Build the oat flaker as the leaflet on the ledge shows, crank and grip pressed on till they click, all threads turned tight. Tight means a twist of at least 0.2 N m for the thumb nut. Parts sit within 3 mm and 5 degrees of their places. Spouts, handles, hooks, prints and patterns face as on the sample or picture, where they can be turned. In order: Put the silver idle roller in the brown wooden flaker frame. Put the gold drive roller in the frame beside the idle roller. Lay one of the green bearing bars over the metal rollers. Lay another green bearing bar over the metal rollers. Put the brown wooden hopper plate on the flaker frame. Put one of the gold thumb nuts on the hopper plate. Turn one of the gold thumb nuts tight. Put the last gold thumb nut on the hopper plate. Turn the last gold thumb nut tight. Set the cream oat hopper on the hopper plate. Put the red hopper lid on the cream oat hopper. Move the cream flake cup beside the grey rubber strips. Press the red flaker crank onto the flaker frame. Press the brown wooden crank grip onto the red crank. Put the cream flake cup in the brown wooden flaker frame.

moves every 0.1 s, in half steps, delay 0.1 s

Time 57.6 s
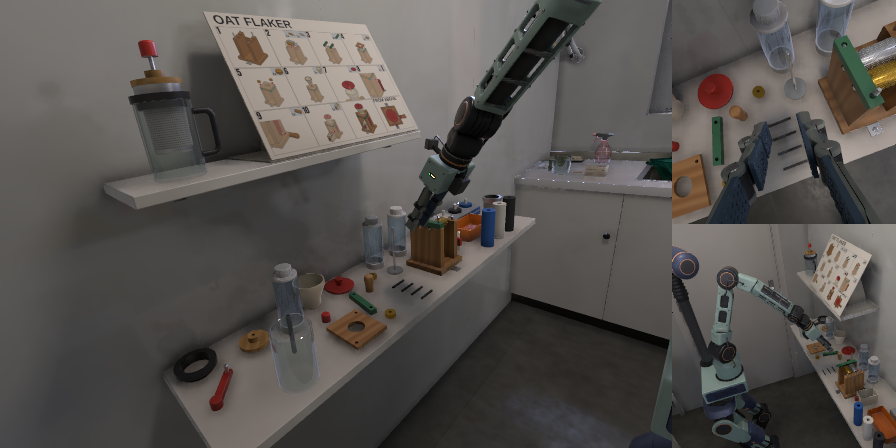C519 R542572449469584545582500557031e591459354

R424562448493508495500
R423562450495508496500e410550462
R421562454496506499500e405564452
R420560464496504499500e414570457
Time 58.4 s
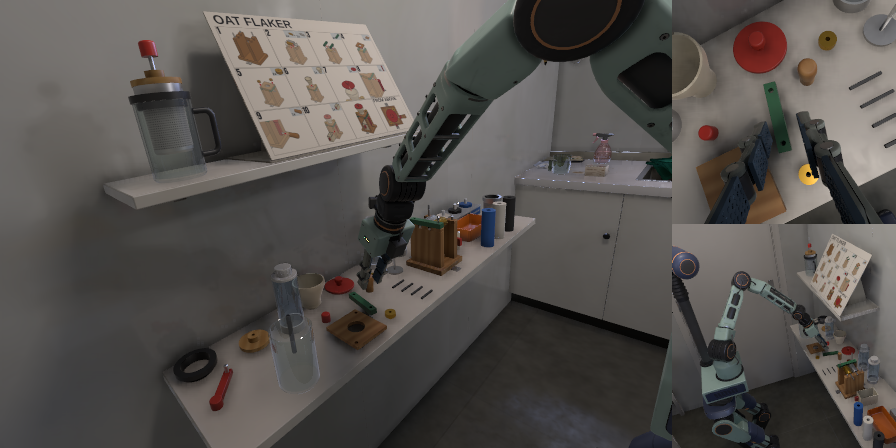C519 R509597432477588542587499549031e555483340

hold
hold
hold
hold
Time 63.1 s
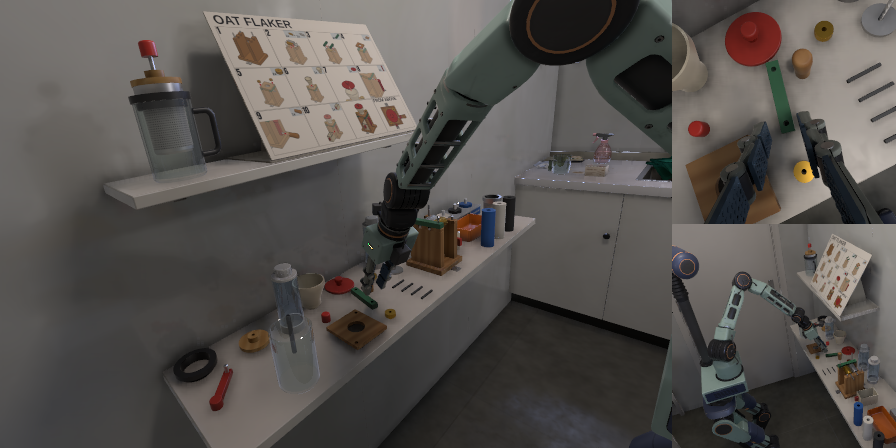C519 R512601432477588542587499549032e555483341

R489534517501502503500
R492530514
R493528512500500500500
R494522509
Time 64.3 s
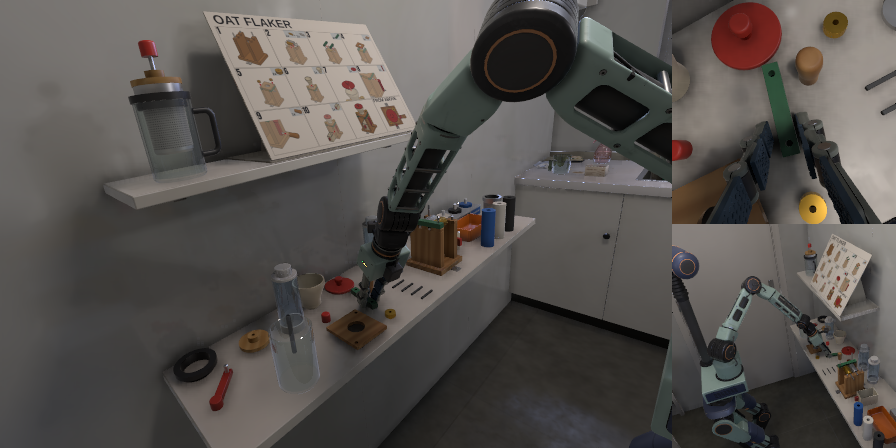C519 R509612437477588542588499548023e550490350

hold
hold
hold
hold
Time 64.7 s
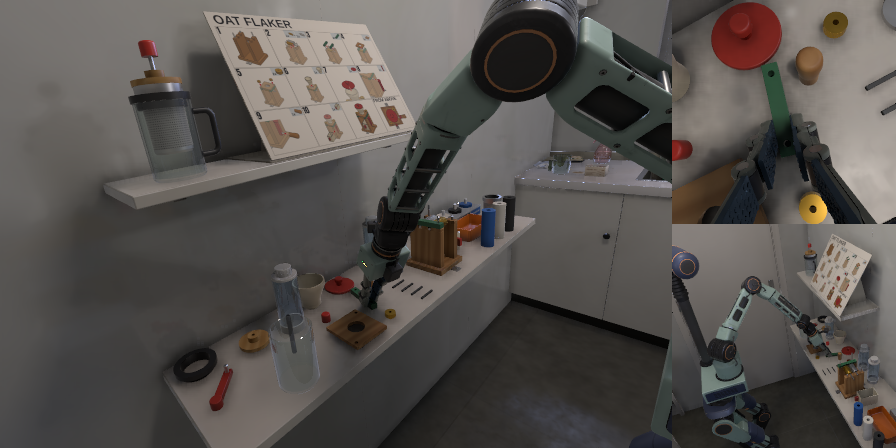C519 R509612437477588542588499548017e550490350

R501482498
R504462495
R510444485
R520434478
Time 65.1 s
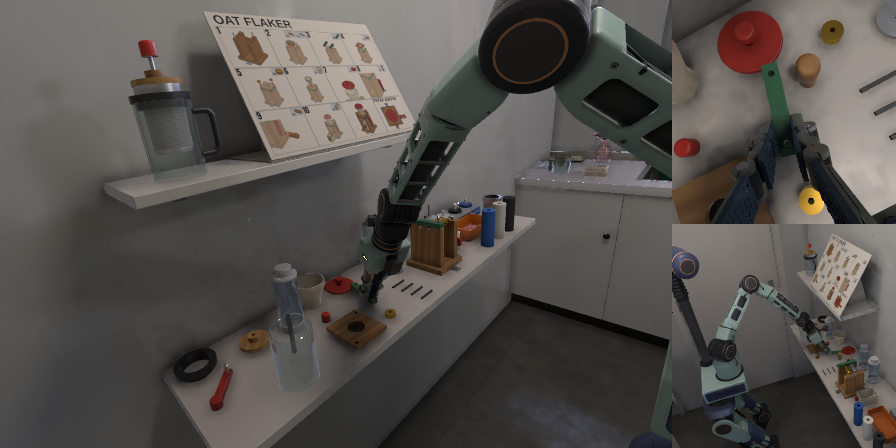C519 R509606436477588542588500548017e551488347

R533428487502498501500
R546430508502496501500
R561436531502494501500
R571442543502494501500
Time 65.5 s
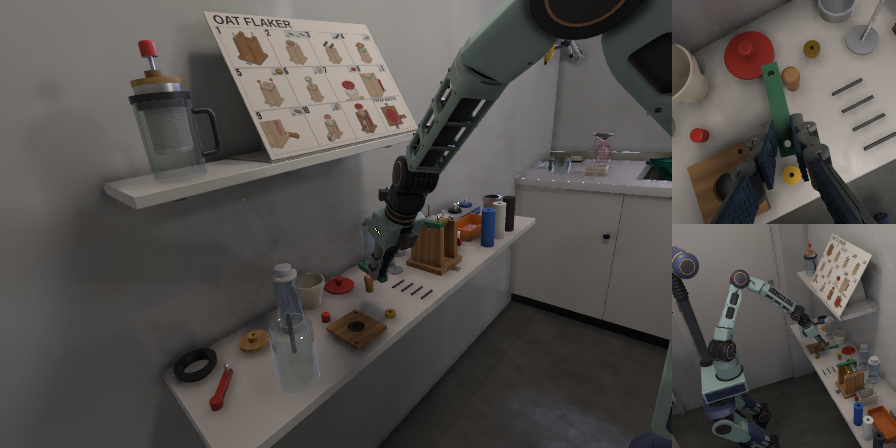C519 R518591435475587543586500550017e560477341

R576448552503492499500
R578452554503490499500
R578454554503490499500
R575454555503492499500
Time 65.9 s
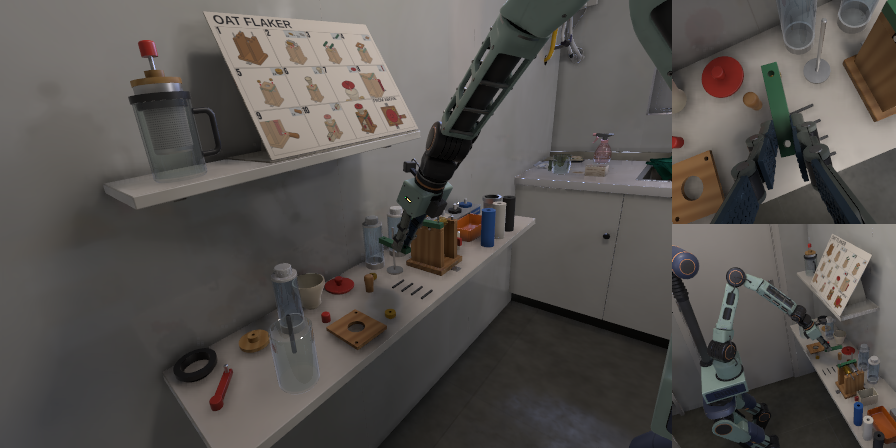C519 R535580446473586543583499556017e574467350

R575454555503492499500
R574456557503490499500
R571456560503492499500
R569460566501494496500
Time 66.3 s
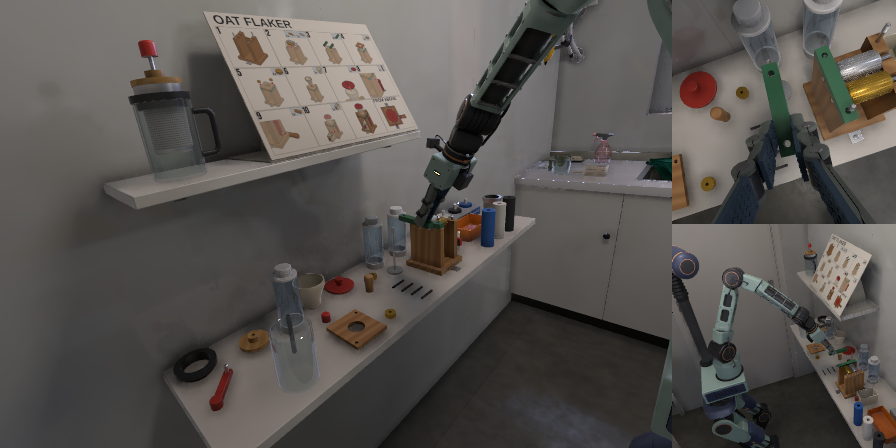C519 R552570459470586542579497561017e586462356

R566472571500494496500
R566484578498494495500
R562496578498492495500
R556504571498492495500
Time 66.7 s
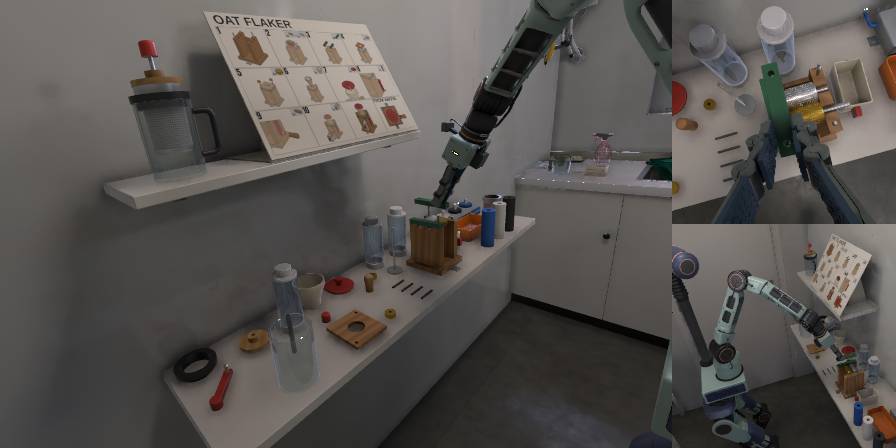C519 R567564474472587540575495565017e588463366

R543510554
R529512535501498498500
R513506516
hold
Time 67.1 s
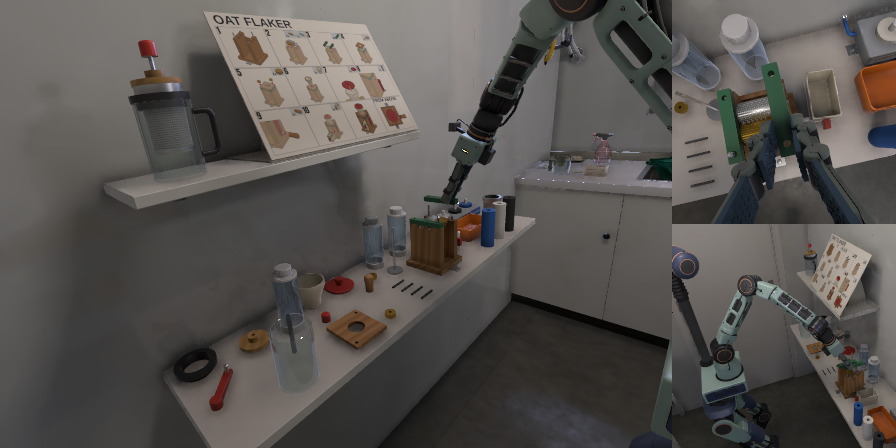C519 R576566485472588538573494568017e587469378

R500500500500500500500
hold
hold
hold
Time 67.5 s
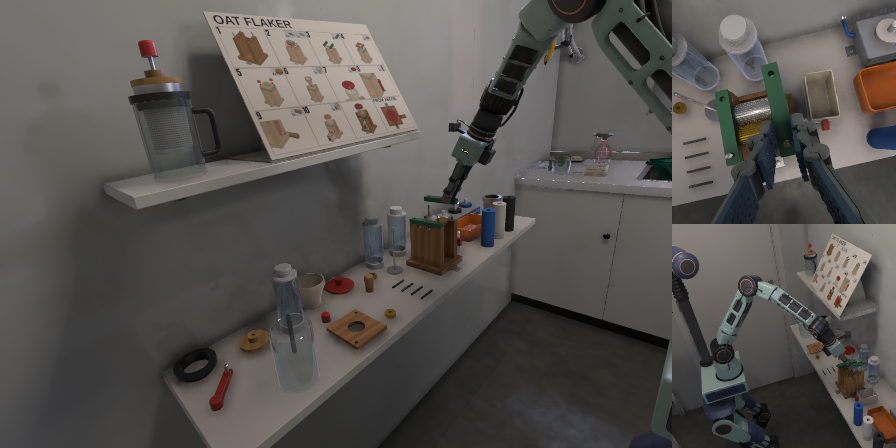C519 R575566485472588538573494568017e587469379

R498504499
R498510499
R499512502
R499510502
R498510499
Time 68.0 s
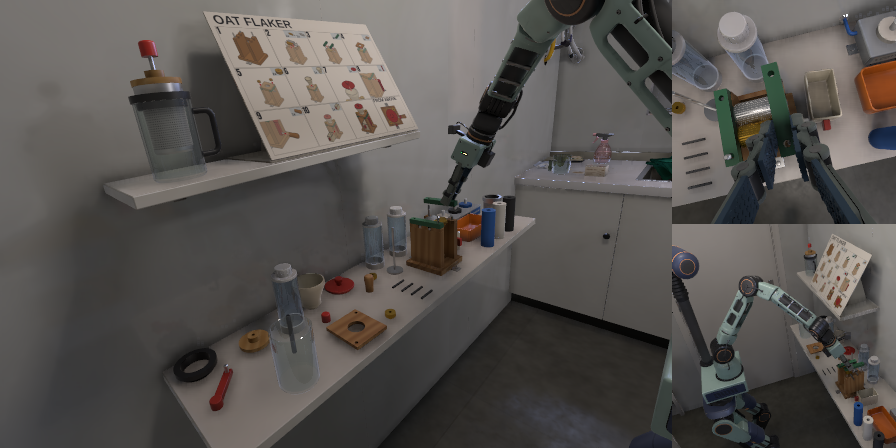C519 R575568485472588538573494568017e587470379

R498510499
R500508500
R500506500
R500508500
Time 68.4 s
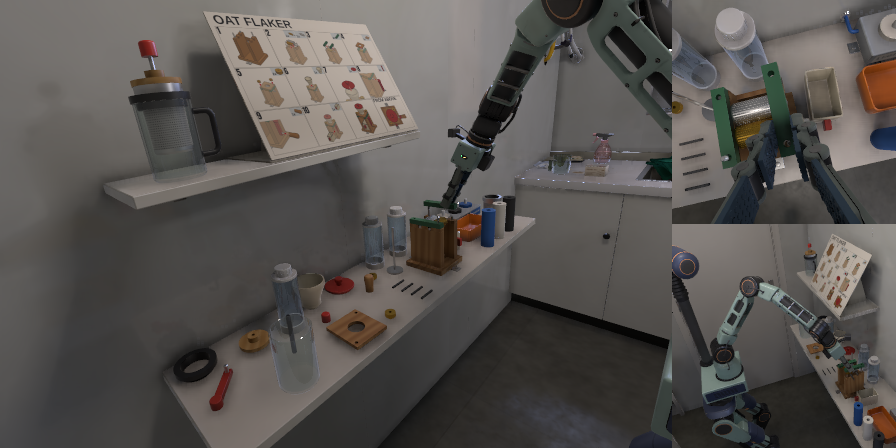C519 R575570485472588538573494568017e587470380

R500510500
R500512500
R500512500
R500512500
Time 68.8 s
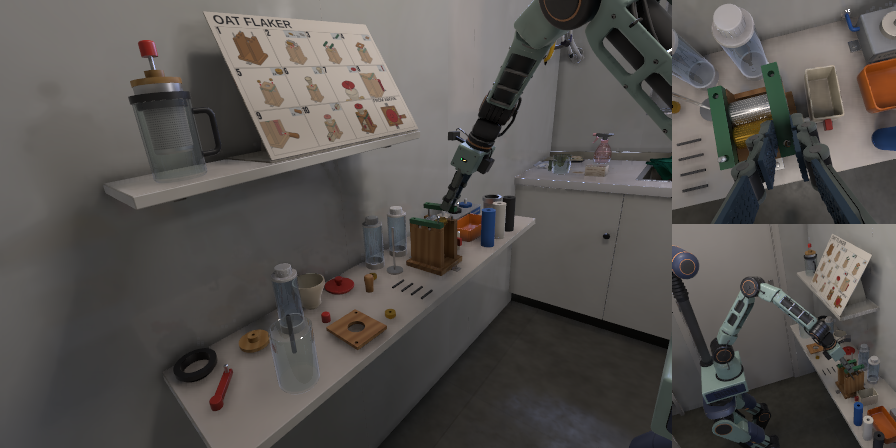C519 R575572485472588538573494568017e587471381

R500512500
R501510498
R501510498
R500510500
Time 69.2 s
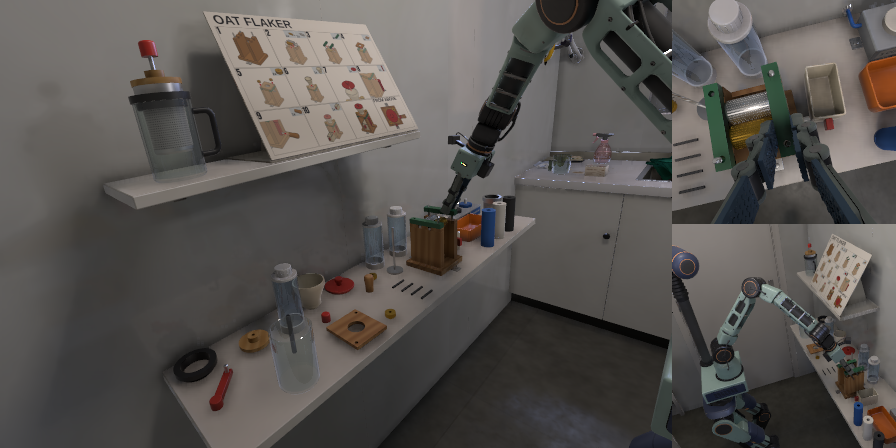C519 R575575485472588538573494568017e586472382

R500512500
R500512500
R500510500
R500510500
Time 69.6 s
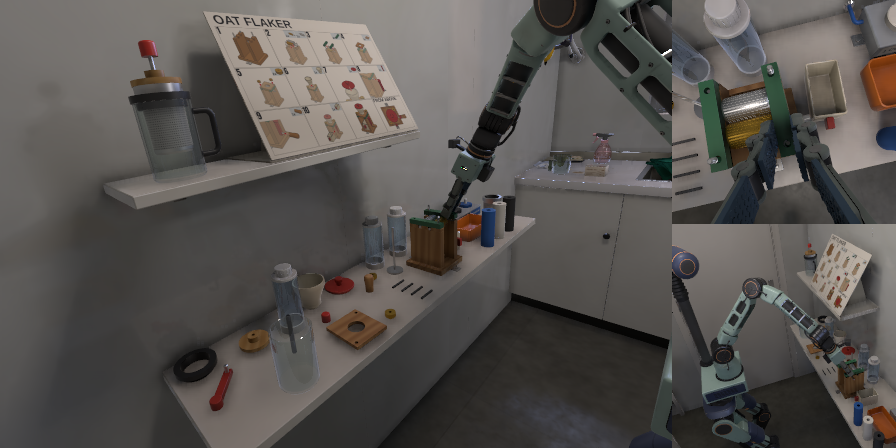C519 R575577485472588538573494568017e586472383

R500510500
hold
R500500500
hold
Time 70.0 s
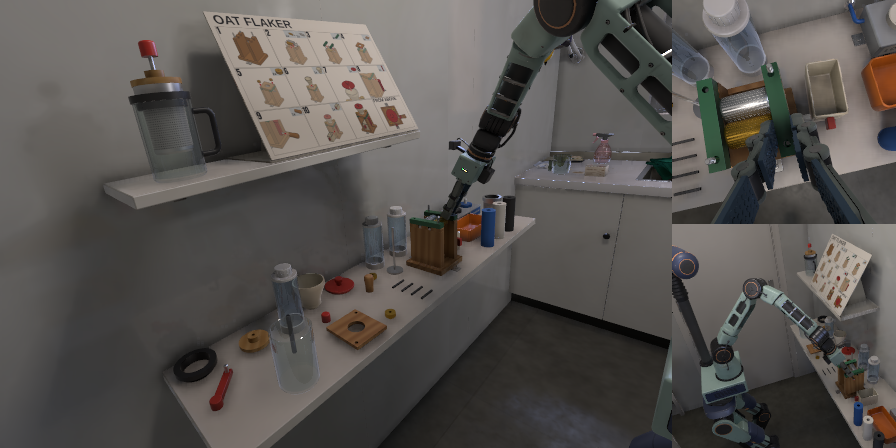C519 R575578485472588538573494568017e586472384

hold
hold
hold
hold
R500502500500500500511
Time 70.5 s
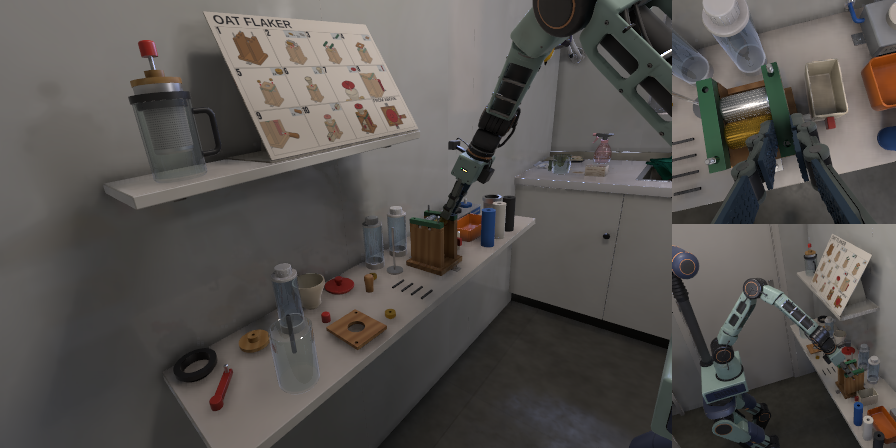C519 R575578485472588538573494568017e586472383

hold
hold
R496502499498500499500
hold
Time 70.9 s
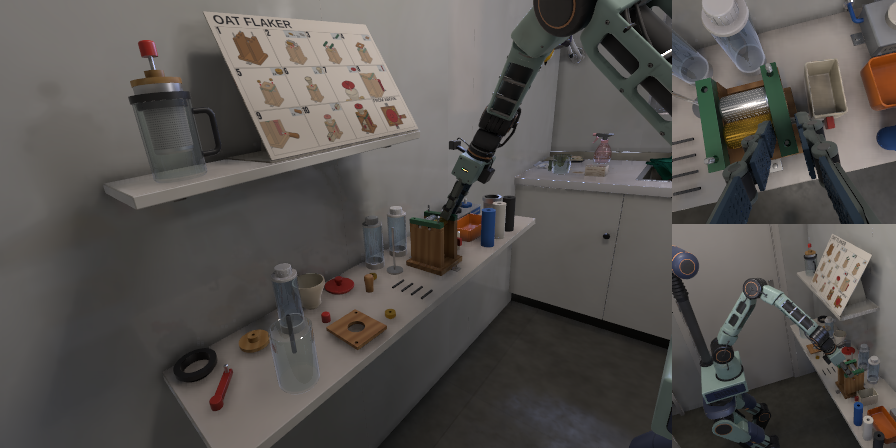C519 R575578485472588538573494568027e586472383

hold
hold
R504484495
R510468487
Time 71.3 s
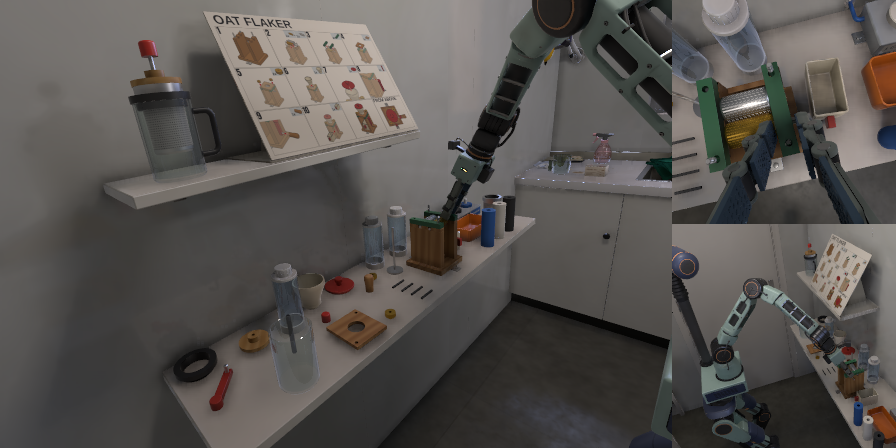C519 R575578485472589537573494568027e586473383

R515456484
R513456479
R498466463503500503500
R480476443504500506514
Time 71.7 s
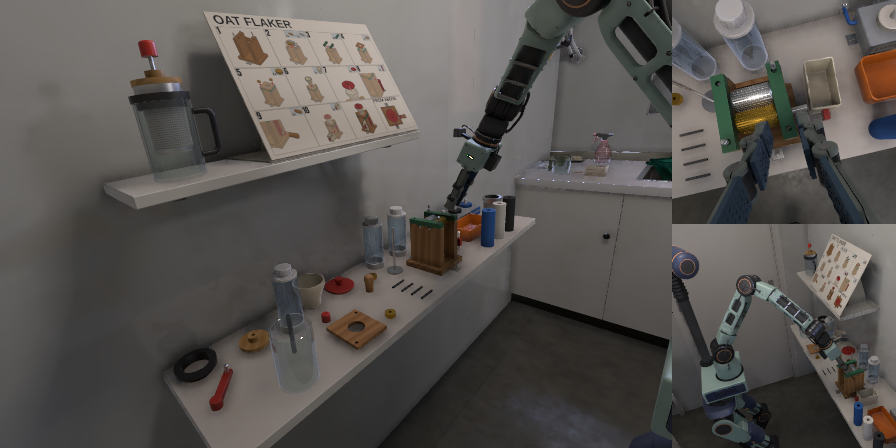C519 R577569481472588538573494568028e589468378

R461490429504502506500
R445504422504502506526
R434514422504500506500
R428518426502500505515
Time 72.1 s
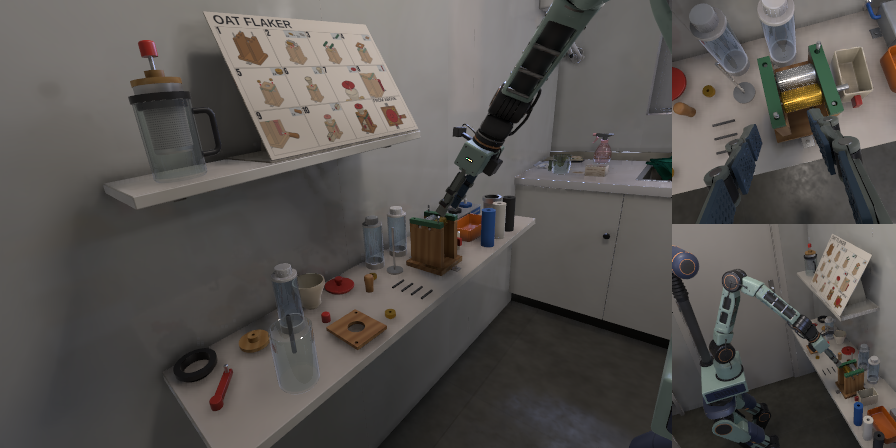C519 R568568465468585542574495567056e595460365

R427522428502500505500
R426526430503500503517
R426528432503500503500
R426530432500500504516
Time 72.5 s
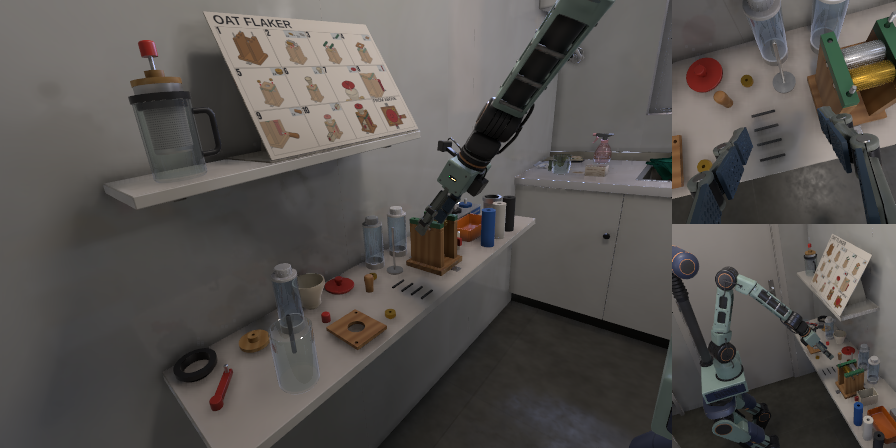C519 R551573449465583544574496567079e597458356

R426532432500500504500
R430530438502500505516
R448526452e488504502
R469518469e475506488
